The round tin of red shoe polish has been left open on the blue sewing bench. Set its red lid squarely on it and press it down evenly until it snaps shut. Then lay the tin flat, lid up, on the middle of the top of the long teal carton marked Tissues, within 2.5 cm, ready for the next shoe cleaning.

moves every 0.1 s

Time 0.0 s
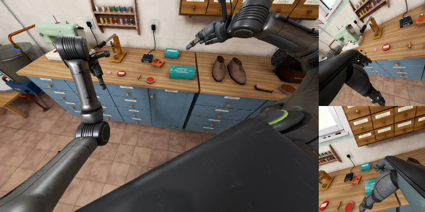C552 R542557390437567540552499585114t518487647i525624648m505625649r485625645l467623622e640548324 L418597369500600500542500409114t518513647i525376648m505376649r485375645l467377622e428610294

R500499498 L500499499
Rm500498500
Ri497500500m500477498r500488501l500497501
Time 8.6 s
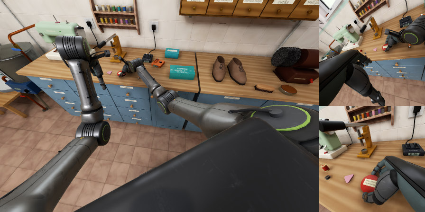C552 R424632435430572506509500600042t520514648i519597649m507552582r488547573l475547566e512611338 L419597369500600500542500409114t518513647i525376648m505376649r485375645l467377622e430610294

R500497499
R500494499i500493500m500500497r500501497l500501498
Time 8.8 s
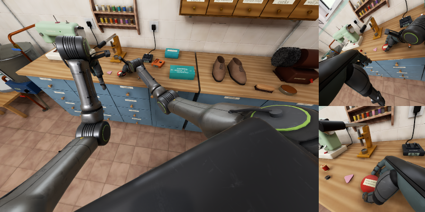C552 R424632435430572506509500600042t520514648i519597649m507552579r488548571l475547564e512611338 L419597369500600500542500409114t518513647i525376648m505376649r485375645l467377622e430610294

R500491499m500501497r500501498l500501498
R501486499
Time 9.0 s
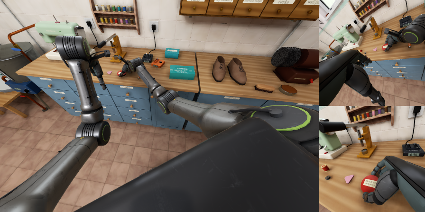C552 R424631435430572507509499600040t519515648i518595649m507552578r489549570l475548563e512611338 L419597368500600500542500409114t518513647i525376648m505376649r485375645l467377622e430610293

R502482498t500508500i500493500r499502499l500501499
R504476497t499507500i500494500r499502499
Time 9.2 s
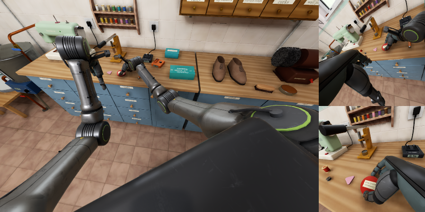C552 R425629435431572507509499600036t519518648i518592649m507553576r488549569l474548562e512611338 L419597368500600500542500409114t518513647i525376648m505376649r485375645l467377622e430610293

R508470495t500507500
R519468492500501500500i500493499
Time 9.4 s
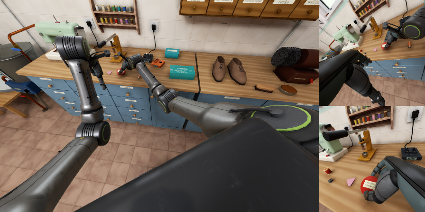C552 R426624434431572507509499600035t518519648i518592649m507553576r488550569l474549562e513610339 L419597368500600500542500409114t518513647i525376648m505376649r485375645l467377622e430610293

R531470487500502500500t501507499
R544478482500503500500
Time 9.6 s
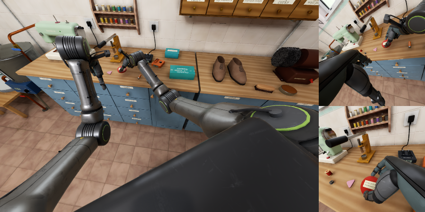C552 R430619433431572508510499599035t518519648i518591649m507553576r488551569l474549562e515612339 L419597368500600500542500409114t518513647i525376648m505376649r485375645l467377622e430610293

R553485479500504500500t501508499
R559493477500505500500
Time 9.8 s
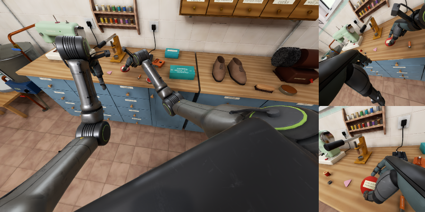C552 R439616430431572510513499599035t518519648i518591649m507553576r488551569l474549562e521617337 L419597368500600500542500409114t518513647i525376648m505376649r485375645l467377622e430610293

R561497476500505500500
R562499475499505500500
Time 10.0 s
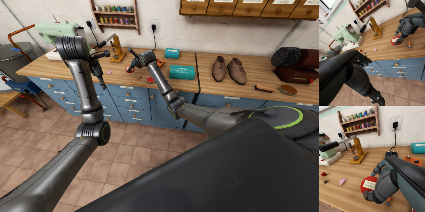C552 R449615426431571512516499599035t518519648i518591649m507553576r488551569l474549562e528623335 L419597368500600500542500409114t518513647i525376648m505376649r485375645l467377622e429610293

R562500475499505500500
R560500476499506500500
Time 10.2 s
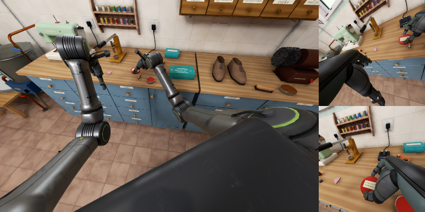C552 R460615422431571514520499598035t518519648i518591649m507553576r488551569l474549562e536627332 L419597369500600500542500409114t518513647i525376648m505376649r485375645l467377622e429610293

R557500477500505500500
R553500479500505500500
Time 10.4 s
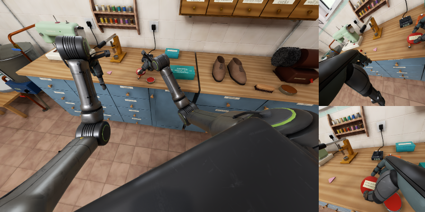C552 R470615418432571517523499597035t518519648i518591649m507553576r488551569l474549562e544631330 L419597369500600500542500409114t518513647i525376648m505376649r485375645l467377622e429610293

R549500480500504500500
R544500482
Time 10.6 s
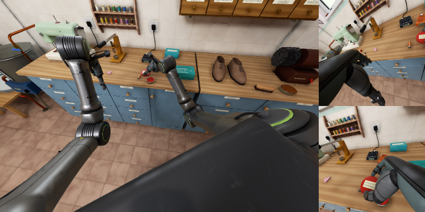C552 R478615415432571519526499597035t518519648i518591649m507553576r488551569l474549562e551633328 L419597369500600500542500409114t518513647i525376648m505376649r485375645l467377622e429610294

R539501484500502500500
R534502486499502499500
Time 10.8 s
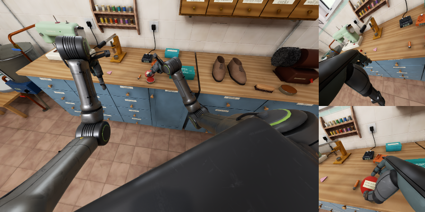C552 R485615412432571520527499596035t518519648i518591649m507553576r488551569l474549562e559634327 L419597369500600500542500409114t518513647i525376648m505376649r485375645l467377622e429610294

R529502488
R523501490
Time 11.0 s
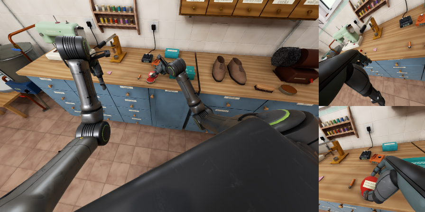C552 R491616410433571521529499596035t518519648i518591649m507553576r488551569l474549562e564635325 L419597369500600500542500409114t518513647i525376648m505376649r485375645l467377622e429610294

R519502492500500500500
R512501495
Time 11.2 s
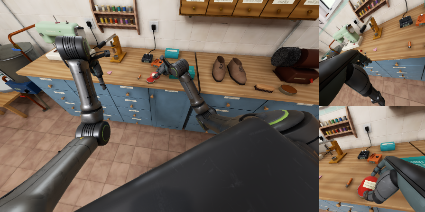C552 R494616408433571521529500596035t518519648i518591649m507553576r488551569l474549562e569635325 L419597369500600500542500409114t518513647i525376648m505376649r485375645l467377622e429610294

hold
hold
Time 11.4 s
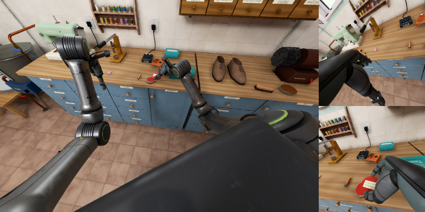C552 R496617408433571521529499596035t518519648i518591649m507553576r488551569l474549562e571635324 L419597369500600500542500409114t518513647i525376648m505376649r485375645l467377622e429610294

hold
hold
hold
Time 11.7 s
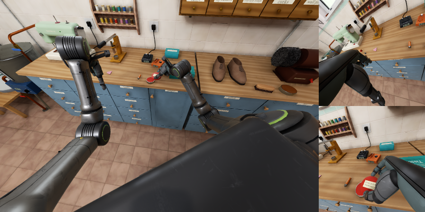C552 R496617408433571521529500596035t518519648i518591649m507553576r488551569l474549562e571635324 L419597369500600500542500409114t518513647i525376648m505376649r485375645l467377622e429610294

R499499498
hold
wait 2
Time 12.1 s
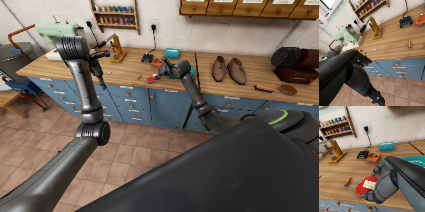C552 R496617408433571520529500596035t518519648i518591649m507553576r488551569l474549562e571635324 L419597369500600500542500409114t518513647i525376648m505376649r485375645l467377622e429610294

R494501500
R488504501
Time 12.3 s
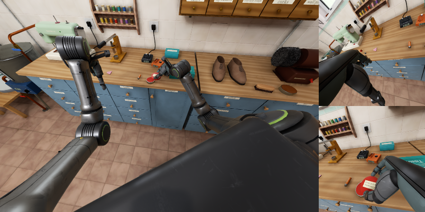C552 R495617408433571520529500596035t518519648i518591649m507553576r488551569l474549562e570635324 L419597369500600500542500409114t518513647i525376648m505376649r485375645l467377622e429610294

R481507503499500500500
R477509504
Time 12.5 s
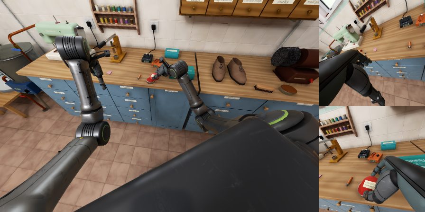C552 R492619409433571520529500596035t518519648i518591649m507553576r488551569l474549562e567636323 L419597369500600500542500409114t518513647i525376648m505376649r485375645l467377622e429610294

R477511504
R480512503499500499500
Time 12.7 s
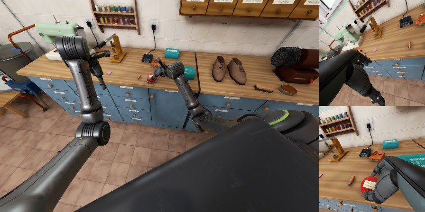C552 R488621410433572519529501596035t518519648i518591649m507553576r488551569l474549562e562637323 L419597369500600500542500409114t518513647i525376648m505376649r485375645l467377622e429610294

R486511502
R490508501
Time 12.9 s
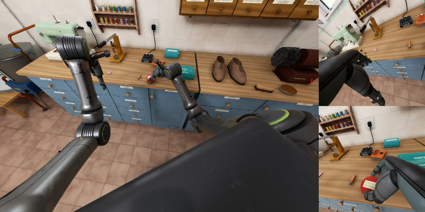C552 R485623410433572519529501596035t518519648i518591649m507553576r488551569l474549562e558637322 L419597369500600500542500409114t518513647i525376648m505376649r485375645l467377622e429610294

R495505500
hold
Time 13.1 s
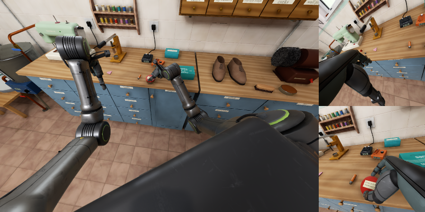C552 R485624411434572519529501596035t518519648i518591649m507553576r488551569l474549562e557638322 L419597369500600500542500409114t518513647i525376648m505376649r485375645l467377622e429610294

R499500499
hold
hold
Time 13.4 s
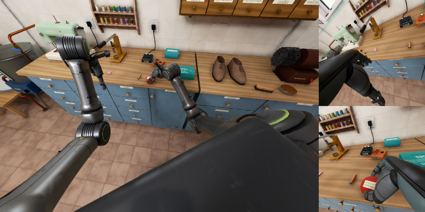C552 R484624411434572519529501596035t518519648i518591649m507553576r488551569l474549562e556638321 L419597369500600500542500409114t518513647i525376648m505376649r485375645l467377622e429610294

R500502500
R500504501
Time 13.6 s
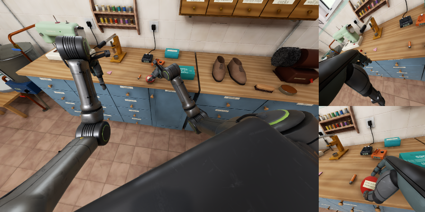C552 R485625411434572519529501596035t518519648i518591649m507553576r488551569l474549562e556638321 L419597369500600500542500409114t518513647i525376648m505376649r485375645l467377622e429610294

R499505502499500500500
R499503503
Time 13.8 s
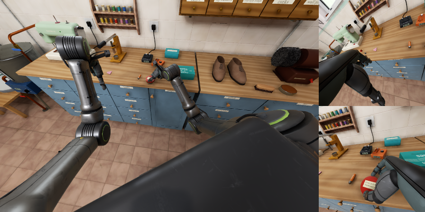C552 R484626411433572519529502596035t518519648i518591649m507553576r488551569l474549562e557638321 L419597369500600500542500409114t518513647i525376648m505376649r485375645l467377622e429610294

R499501503
R499500503
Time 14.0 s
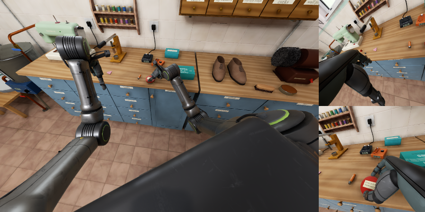C552 R484627412433572518529502596035t518519648i518591649m507553576r488551569l474549562e557638321 L419597369500600500542500409114t518513647i525376648m505376649r485375645l467377622e429610294

R499500503497500500500
R499502503494500500500
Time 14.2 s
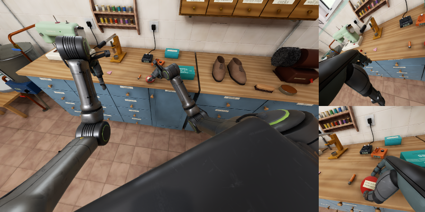C552 R484627413433573517529504596035t518519648i518591649m507553576r488551569l474549562e556638322 L419597369500600500542500409114t518513647i525376648m505376649r485375645l467377622e429610294

R500503502492500499500
R500504500492500499500
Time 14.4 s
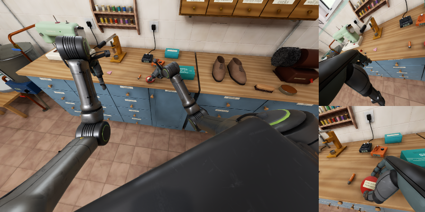C552 R484628413434574513529509595035t518519648i518591649m507553576r488551569l474549562e557636324 L419597369500600500542500409114t518513647i525376648m505376649r485375645l467377622e429610294

R500502499494500499500
hold
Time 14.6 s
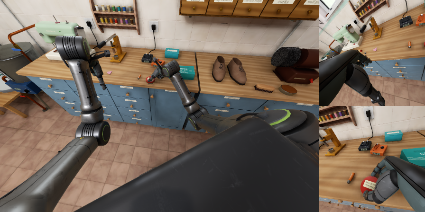C552 R484628413434574511529512595035t518519648i518591649m507553576r488551569l474549562e557635325 L419597369500600500542500409114t518513647i525376648m505376649r485375645l467377622e429610293

R500500499
hold
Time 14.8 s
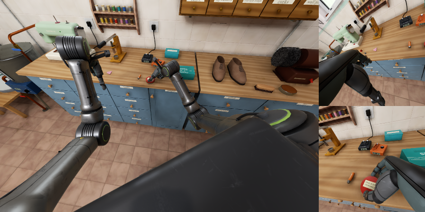C552 R484628413434574510529512595035t518519648i518591649m507553576r488551569l474549562e557635326 L419597369500600500542500409114t518513647i525376648m505376649r485375645l467377622e429610294

hold
R500499499t500506500i500496500
R500498499t500502500i500499500
Rt500499500i500501500
R499498499
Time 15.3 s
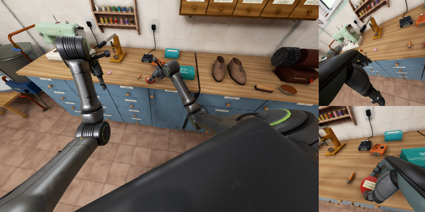C552 R484628413434574510529512595036t519518648i518591649m507553576r488551569l474549562e557635326 L419597369500600500542500409114t518513647i525376648m505376649r485375645l467377622e429610294

Rt500499500i500501500
R499497499t500498500i500501500
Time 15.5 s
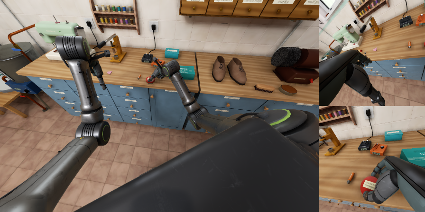C552 R484628413434574510529512595037t518518648i518592649m507553576r488551569l474549562e556634326 L419597369500600500542500409114t518513647i525376648m505376649r485375645l467377622e429610294

R499492498t500496500i500503500
R499487496t500493500i500507500m500499503r500499502l500499502
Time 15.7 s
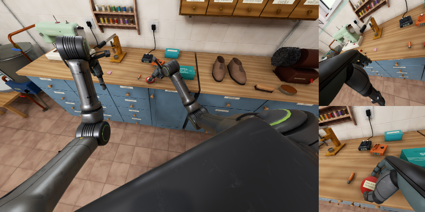C552 R484628413434574510529512595039t518516648i518593649m507553576r488551569l474549562e556634326 L419597369500600500542500409114t518513647i525376648m505376649r485375645l467377622e429610294

R497485488501500500500t500491500i500510500m500499507r500498504l500498505
R495487480t500490500i500512500m500500507r500499503l500499503
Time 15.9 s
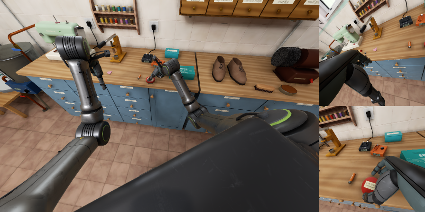C552 R484625412434574511529512595046t518511648i518599649m507552579r488549571l474548564e556634327 L419597369500600500542500409114t518513647i525376648m505376649r485375645l467377622e429610293

R491491470502500501500m500500507r500500502
R490495465502500501500i500505500m500500505r500500502l501500502
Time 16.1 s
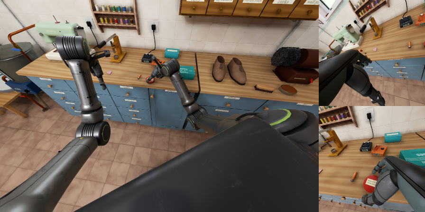C552 R483623408434574511529511595055t518506648i518606649m507552584r488549572l474547566e554635325 L419597369500600500542500409114t518513647i525376648m505376649r485375645l467377622e429610293

R491501468502500501500m500499504
R493504477r500500502
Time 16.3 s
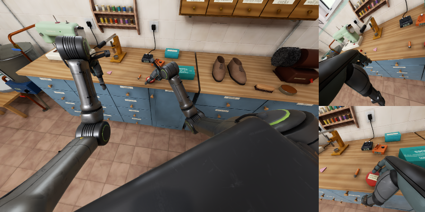C552 R481623402433573513529510595057t518505648i518607649m507552587r488549574l474547567e551639320 L419597369500600500542500409114t518513647i525376648m505376649r485375645l467377622e429610294

R496509488r500500502l500500502
R498511495r500500502
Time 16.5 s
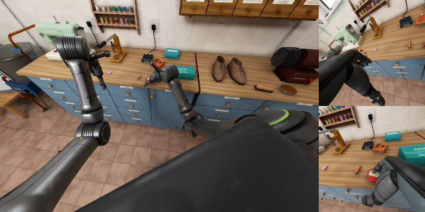C552 R480625399433573513529510595057t518504648i518607649m507551588r488549575l474547568e550641317 L419597369500600500542500409114t518513647i525376648m505376649r485375645l467377622e429610294

R499513498r500500502l500500502
R500515498r500500502l501500502
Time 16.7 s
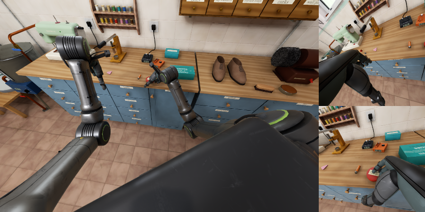C552 R480626399433573514529509595057t518504648i519607649m507551588r488549576l474547569e550641316 L419597369500600500542500409114t518513647i525376648m505376649r485375645l467377622e429610294

R499521498
R499526499r500499502
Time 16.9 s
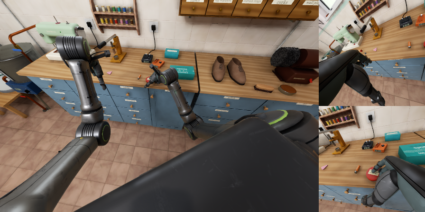C552 R480627406433573514528507596057t518504648i521608649m507551588r488549577l474547570e550643322 L419597374500600500544500410114t518513647i525376648m505376649r485375645l467377622e430610300

R498525500
Ri495499500
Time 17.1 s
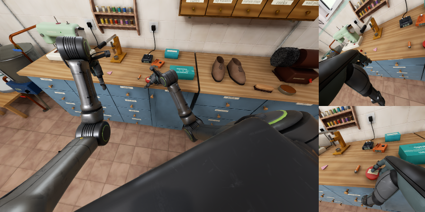C552 R479629406433572516528504596058t518504648i525609649m507551588r488548578l475547571e550644320 L418598374500600500544500410114t518513647i525376648m505376649r485375645l467377622e430610300

hold
Ri491496501
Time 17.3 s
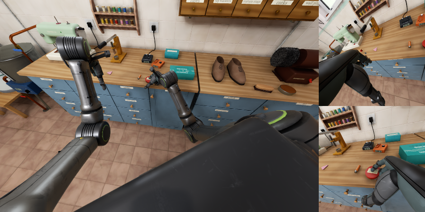C552 R479629407433572517527503596059t518504648i526611649m507551588r488548578l475547571e550645319 L418598375500600500544500410114t518513647i525376648m505376649r485375645l467377622e430610300

Ri489495501
Ri488494500
